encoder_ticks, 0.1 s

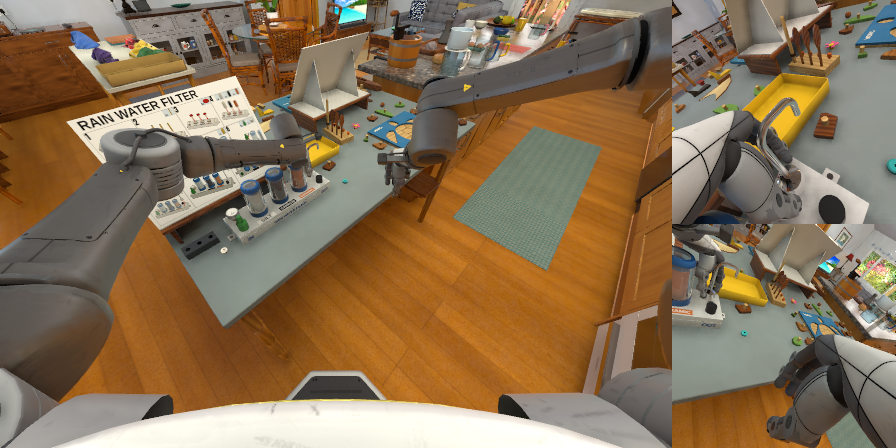R joints 106 59 -108 109 -115 53 -95, 619 -162 173, 0 0 -100, 100 0 0, 34, tips 14 26 134, 26 76 135, 7 75 135, -11 43 71. L joints 79 34 -90 68 60 -49 85, 842 105 67, -3 -22 -98, -97 -23 9, 41, tips 14 -23 134, 25 -78 135, 7 -82 135, -11 -43 68. Torso joints 719. Base. Head 0 50. Camera 134 -1 593, 64 0 -77, 0 -100 0
3255,2723,817,3288,741,2649,962,34,14,26,134,26,76,135,7,75,135,-11,43,71,2943,2431,1023,2827,2728,1489,3011,41,14,-23,134,25,-78,135,7,-82,135,-11,-43,68,719,0,0,2048,2047,2618

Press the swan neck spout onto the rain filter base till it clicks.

3255,2723,817,3288,741,2650,963,34,15,25,135,26,76,135,7,76,135,-11,43,70,2955,2433,1015,2849,2692,1457,3049,40,14,-23,134,25,-79,135,7,-79,135,-11,-44,71,719,0,0,2048,2047,2618
